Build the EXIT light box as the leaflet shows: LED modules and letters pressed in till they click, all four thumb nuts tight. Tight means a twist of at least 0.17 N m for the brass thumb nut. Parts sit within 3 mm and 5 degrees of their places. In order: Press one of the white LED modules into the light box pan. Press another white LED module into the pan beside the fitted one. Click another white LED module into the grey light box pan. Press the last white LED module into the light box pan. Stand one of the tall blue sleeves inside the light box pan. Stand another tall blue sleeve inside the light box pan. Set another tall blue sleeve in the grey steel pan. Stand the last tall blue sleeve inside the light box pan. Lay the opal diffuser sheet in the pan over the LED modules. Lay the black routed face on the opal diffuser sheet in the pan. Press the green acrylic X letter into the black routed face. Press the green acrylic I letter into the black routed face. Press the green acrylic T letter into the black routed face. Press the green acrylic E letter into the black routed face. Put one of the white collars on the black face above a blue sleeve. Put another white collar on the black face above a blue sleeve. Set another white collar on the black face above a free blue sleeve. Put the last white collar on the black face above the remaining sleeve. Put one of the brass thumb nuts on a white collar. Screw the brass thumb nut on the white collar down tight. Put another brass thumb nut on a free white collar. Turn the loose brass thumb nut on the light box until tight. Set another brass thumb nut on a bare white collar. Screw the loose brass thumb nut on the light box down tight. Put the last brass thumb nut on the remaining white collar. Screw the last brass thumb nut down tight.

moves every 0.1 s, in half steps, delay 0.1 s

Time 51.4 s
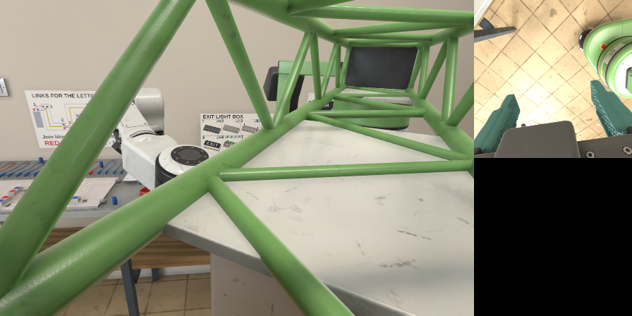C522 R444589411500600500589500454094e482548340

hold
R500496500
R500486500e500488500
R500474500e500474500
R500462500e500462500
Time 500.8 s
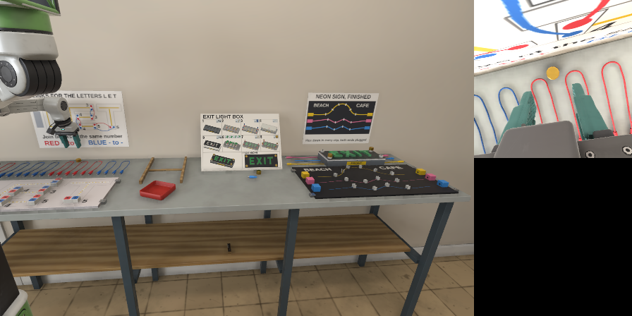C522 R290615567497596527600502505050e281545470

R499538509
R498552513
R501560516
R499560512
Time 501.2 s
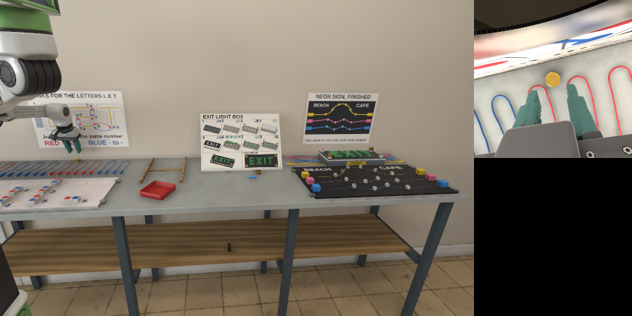C522 R289624569497596527600501505036e284549472

R500552507
R499540504502500501500e511514508
R499526502
R500516500
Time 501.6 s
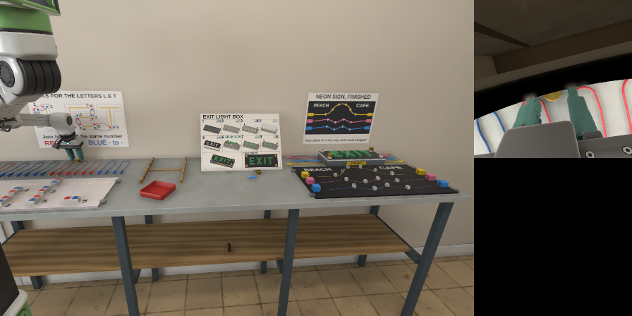C522 R289634571497596527600502505036e288554475

hold
hold
R500500500500500500464
hold
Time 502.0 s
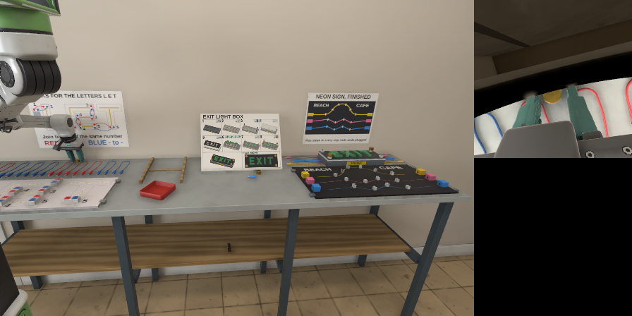C522 R289636571497596527600502505036e288555476

hold
hold
hold
hold
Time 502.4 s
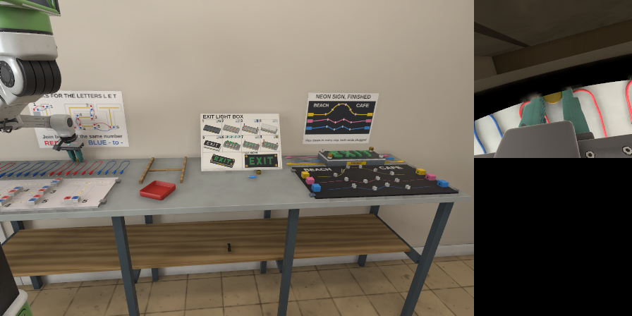C522 R289636571497596527600502505025e288555476

hold
hold
R498488499
R498474499
R500454500
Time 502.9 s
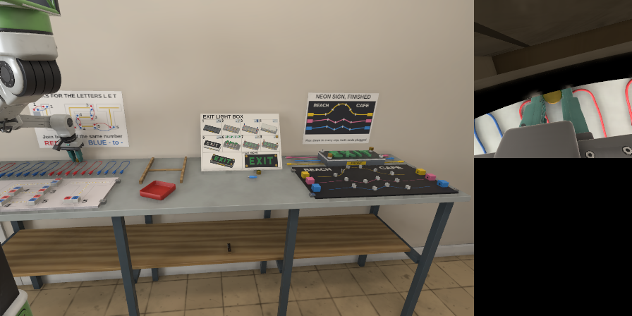C522 R289635571497596527600502505024e288555475

R503438500
R503422500
R504420498500498500500e477456494
R513430492500488500500
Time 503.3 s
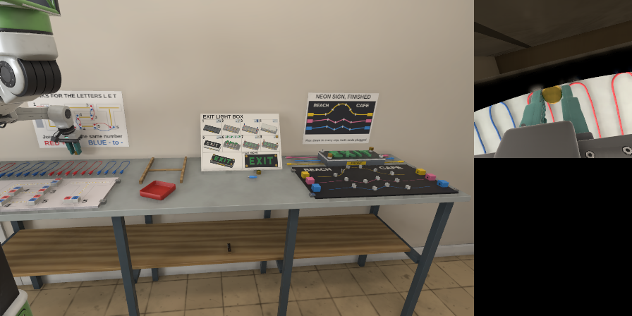C522 R290623571497596528600502505024e285550474

R528446486498476499500
R548468475498462499500
R562484469500448500500
R571494463500440500500
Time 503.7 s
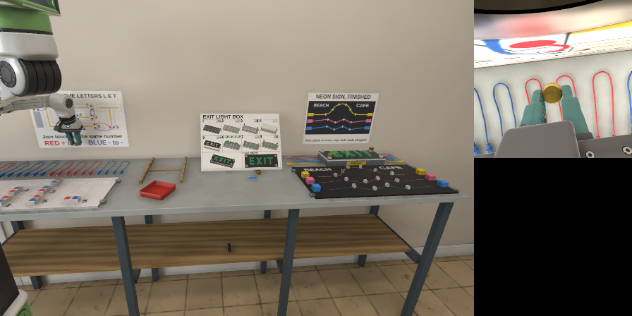C522 R295611568493596526598502522024e281543472

R577498459500438500500e510502517
R578500458500436500500
R577500459498436499500
R579500459498436499500
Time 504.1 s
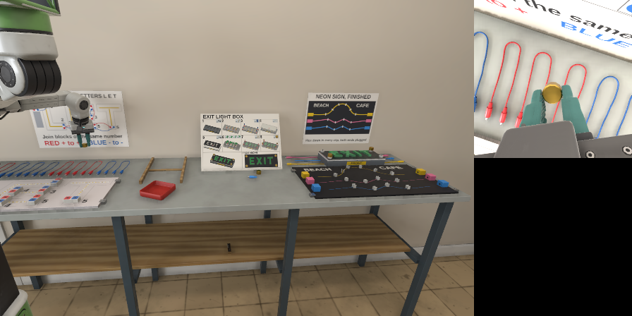C522 R311610559481596521578502562024e283545475

R579500459500434500500e533526533
R579500456500434500500e536526536
R578500458500436500500e539528535
R581500457500436500500e538510543
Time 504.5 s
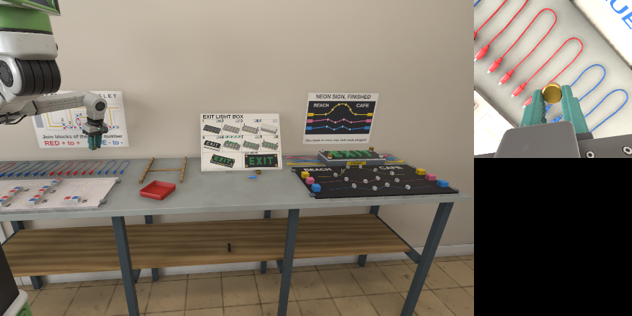C522 R328611550474596510541502591024e290550481

R579498459500436500500e532484551
R574498460498440499500e531476550
R566500464498446499500e528480543
R550500472500460500500e521480532
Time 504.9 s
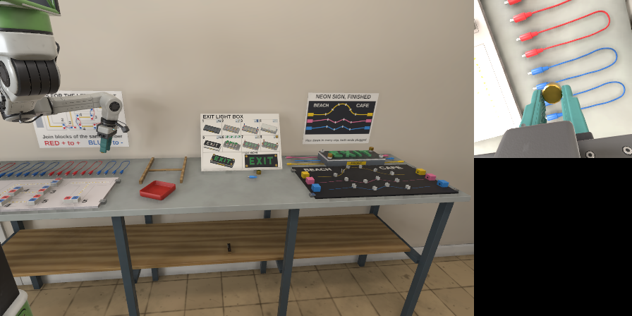C522 R345611542472596497496502600024e297549491

R532498483500474500500e514492518
R516498492e507498507
Re502502501
hold
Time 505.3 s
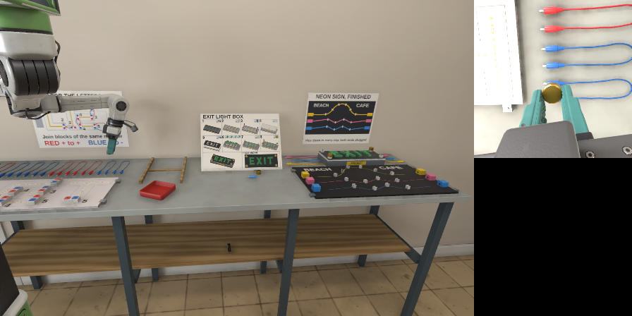C522 R352611538474596491475502597024e300547496

hold
hold
B500497500
B499493500
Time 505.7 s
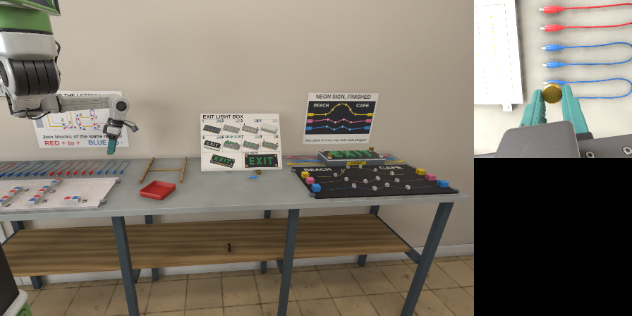C522 R353611538474596491475502597024e300547496

B499490500
B499487500
B499483500
B499480500
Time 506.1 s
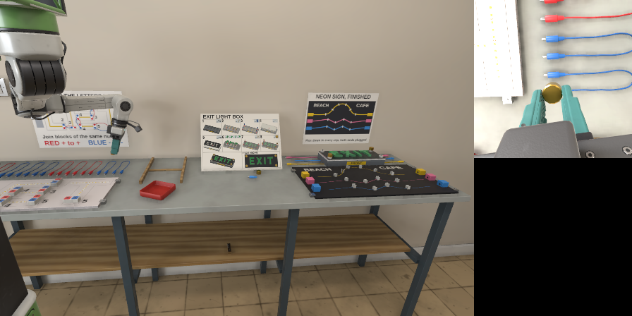C522 R358611538474596491475502597024e305547496

B498477500
B498473500
B498470500
B498467499
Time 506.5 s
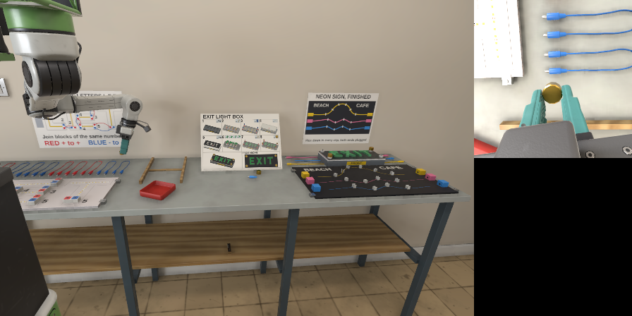C522 R369611538474596491475502597024e315548496

B497464499
B497461500
B497458500
B497455500
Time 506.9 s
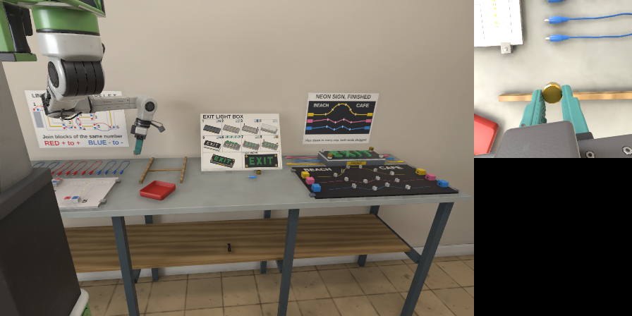C522 R386611539474596491475502597024e331548497

B497453500
B496451499
B496449499
B496446500
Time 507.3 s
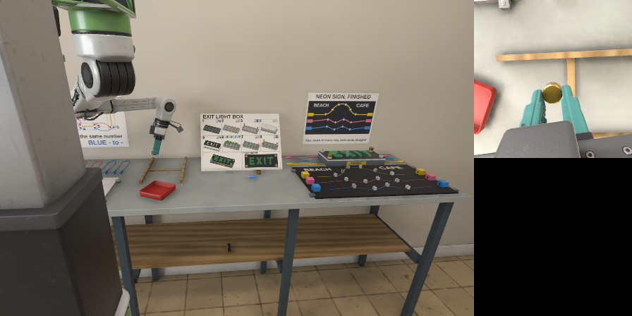C522 R408611539474596492476502597024e353547498

B496444500
B496443499
B495441499
B495439500
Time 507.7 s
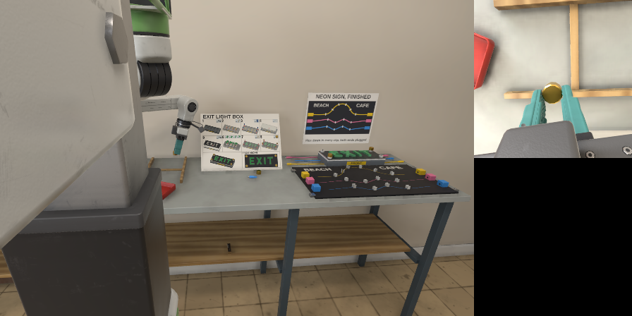C522 R430611540474596492476502597024e378547499

B496438500
B496438499
B495437499
B495435500
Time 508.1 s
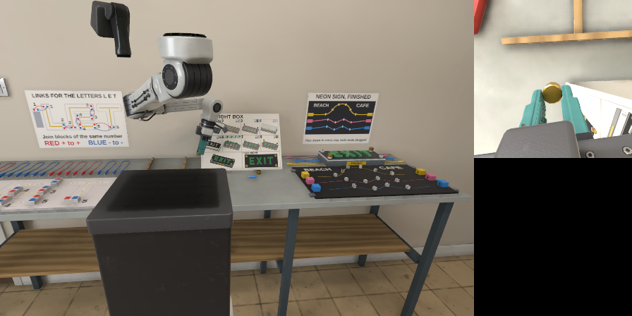C522 R462611541474596492476502597024e406547500

B495434500
B495435499
B495435499
B495434500
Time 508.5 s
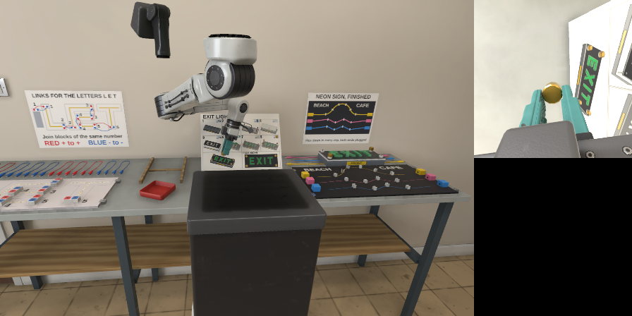C522 R492611542474596492476502597024e435547500

B496434500
B496435499
B495435499
B495436500
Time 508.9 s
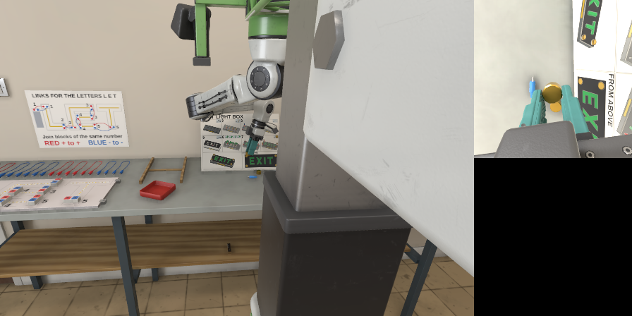C522 R518611543474596492476502597024e465547501

B495437500
B495438499
B496439499
B496441500
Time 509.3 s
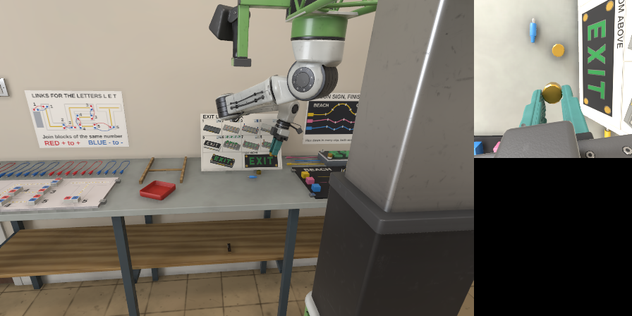C522 R550611544474596492476502597024e494547502

B496443500
B496444499
B496446499
B496448500
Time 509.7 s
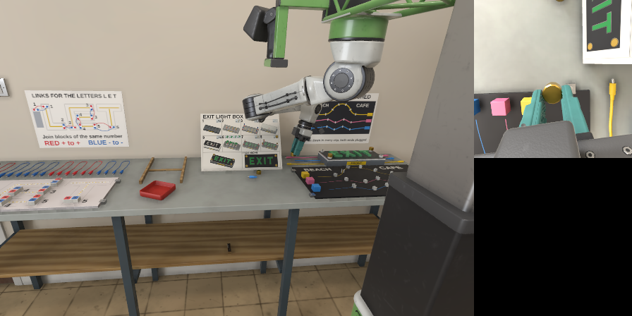C522 R576611544474596492476502597024e520547503

B496450500
B496453499
B497455500
B497458500
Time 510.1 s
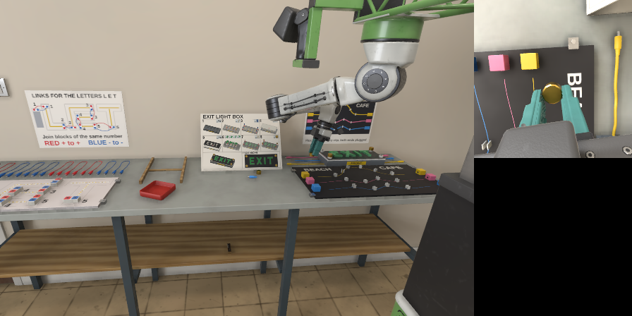C522 R598611545474596492477502597024e543547503

B497461499
B497463500
B498466500
B498469499
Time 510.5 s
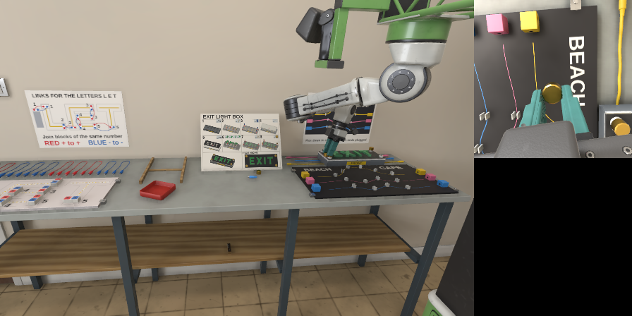C522 R616611545473596492477502597024e561547504

B498473500
B498476500
B498479500
B499482500
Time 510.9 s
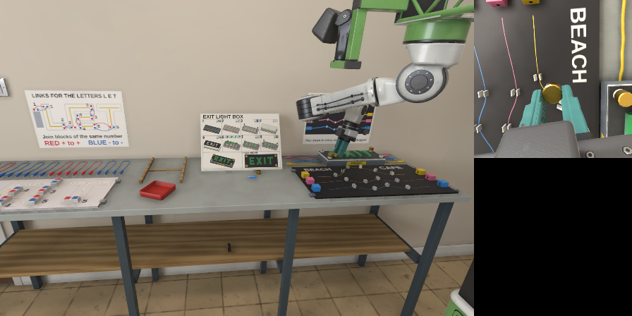C522 R628611545474596492477502597024e574547504

B499486500
B499490500
B499493500
B500496500
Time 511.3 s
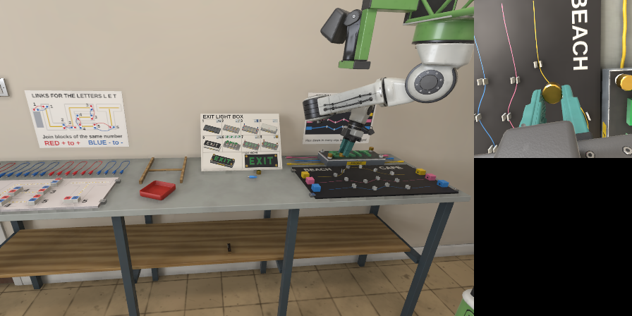C522 R633611545474596492477502597024e580547504

hold
hold
hold
hold
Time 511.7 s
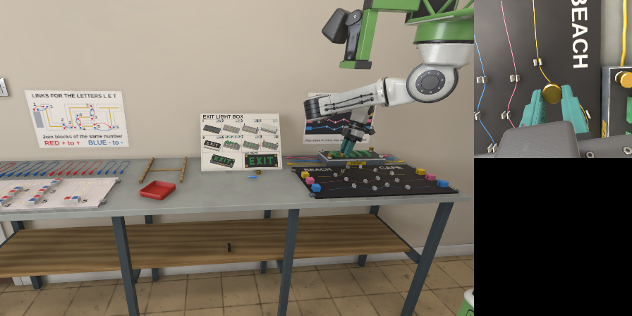C522 R634611546474596492477502597024e581547504

R499500512
R497498525
R495498548
R491498567
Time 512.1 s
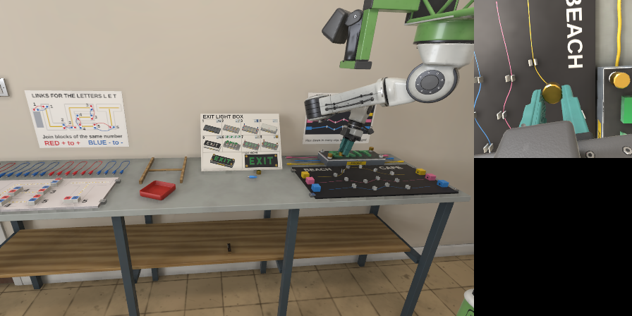C522 R634611549474596492477502597024e582547505

R490500582e533484533
R490500589e537478537
R490498592503498500500e543480539
R489498593e548480540
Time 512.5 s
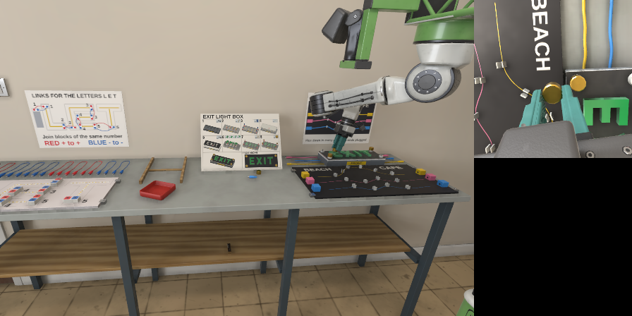C522 R631611567474596491476503597024e589544512

R489498593
R490496592502500501500
R491498585
R491498577
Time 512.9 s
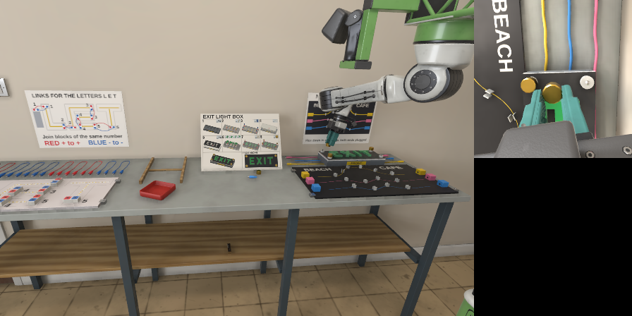C522 R629611584474596491475503597024e601540521

R492498559
R496498536
R497498518
hold
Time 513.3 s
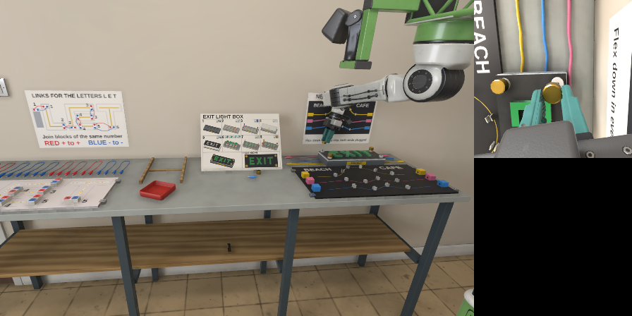C522 R628611597474596491475502597024e613538526

hold
hold
R500506500500498500500
R500516500
R502526501
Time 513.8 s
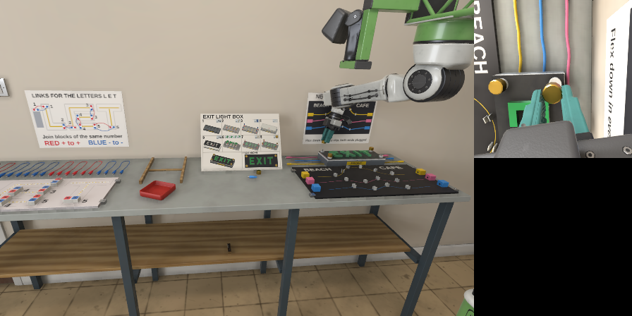C522 R627611597474596491475502597024e614538527

R500532503
R502532501
R500528500
R498520499
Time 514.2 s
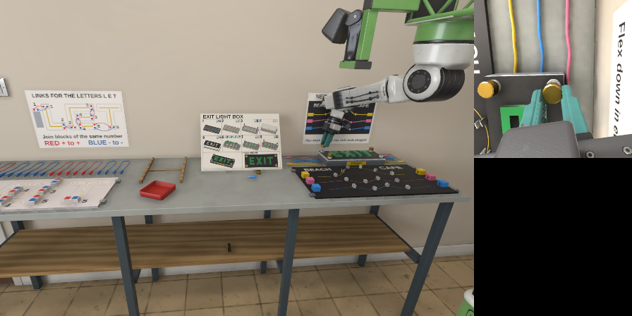C522 R628617598474596491475502597024e618541527

R500514500
R500508500
R502506501
R502502501
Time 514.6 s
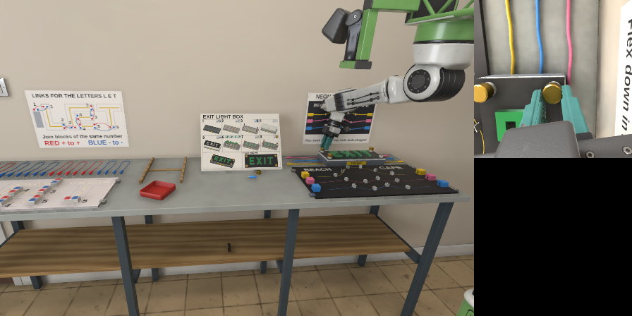C522 R628621598473596491474502597024e619543527

hold
hold
R500500500
hold
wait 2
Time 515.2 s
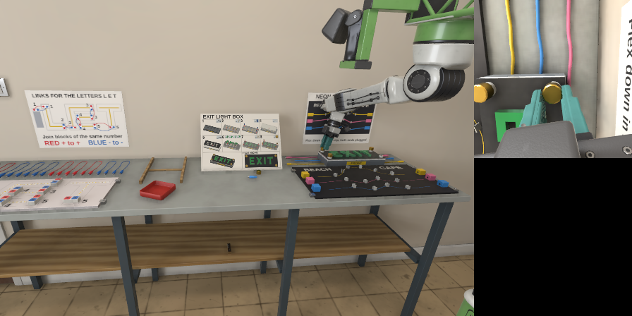C522 R628621598473596491474502597024e619543527

hold
hold
hold
hold
R500500500500500500512
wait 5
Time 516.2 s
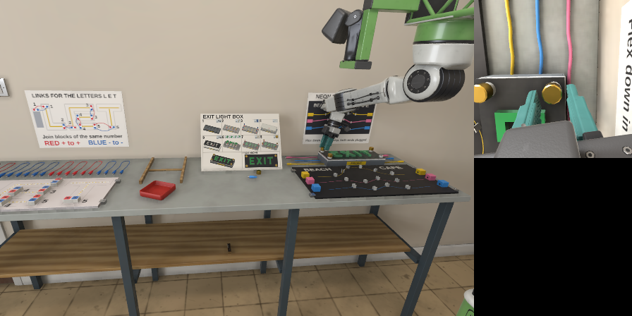C522 R628621598473596491474502597036e619543527

hold
R500500500501500496500
R500502500503500490500
R497504500506500482500
R496504499508500476500
R494502498510500473500
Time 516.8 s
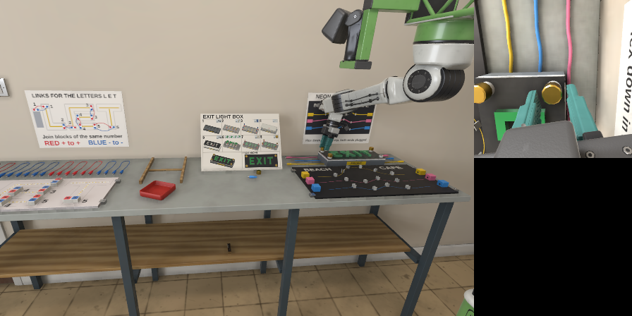C522 R627622598481598493475502597036e615544525

R497500498509500474500
R497500498506500482500
R500500500504500488500
R500500500
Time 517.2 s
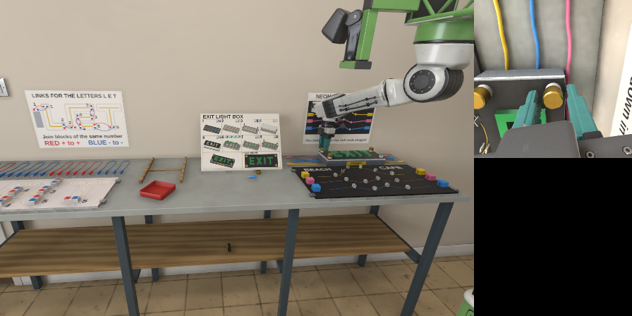C522 R627622597498600499475500597036e605548520

hold
hold
R500498500500500500464
hold
hold
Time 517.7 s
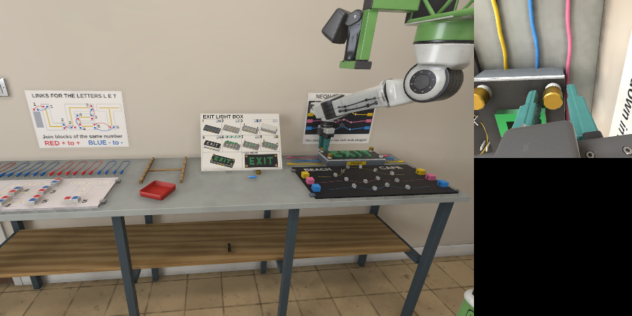C522 R627622597500600500475500597036e604549519

hold
hold
hold
hold
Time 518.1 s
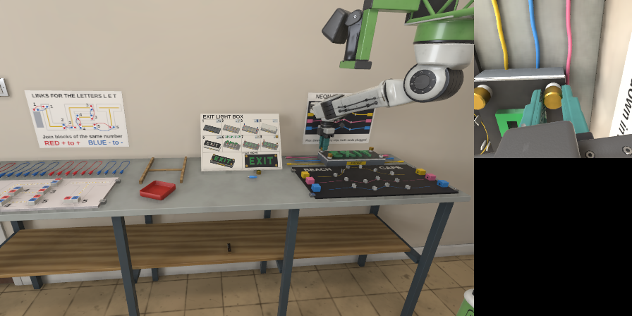C522 R627622597500600500475500597024e604548519

R500502500
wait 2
R500502500500548500505
R500502500500594500500
R500502500500612500500e500492503
R499502502500614500500
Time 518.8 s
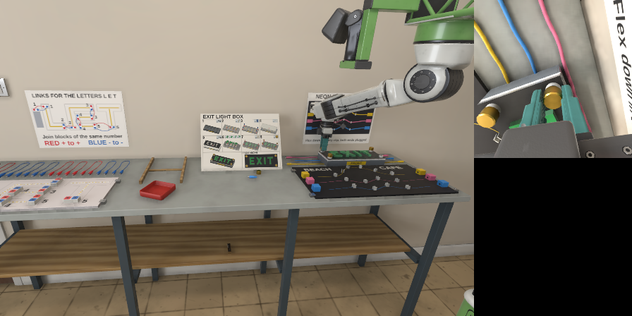C522 R627622597500600500518500598024e604548519

R499502502500614500500
R499502502500614500500
R500502503500616500500e500492503
R500502503500616500500
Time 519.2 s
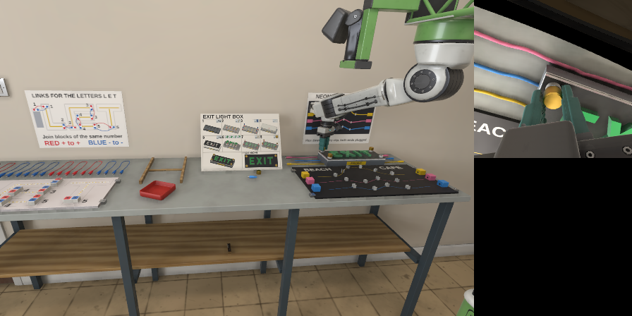C522 R626622597500600499585500553024e604547520

R500502503503614500500
R500502503503614500500
R502502504502616501500e502494504
R502502504500616500500
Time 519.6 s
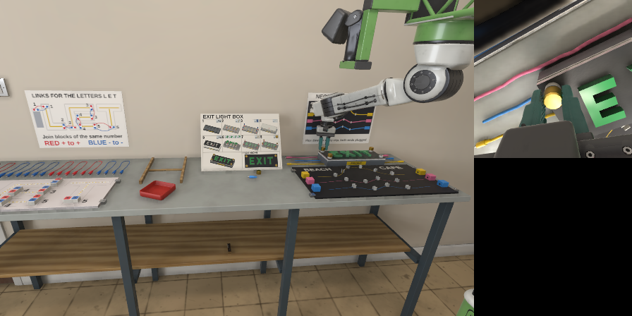C522 R626622597500600499596500472024e603547520

R502502504501614498500
R503502502501614498500
R503502502503616500500e497496500
R503502502503610500510
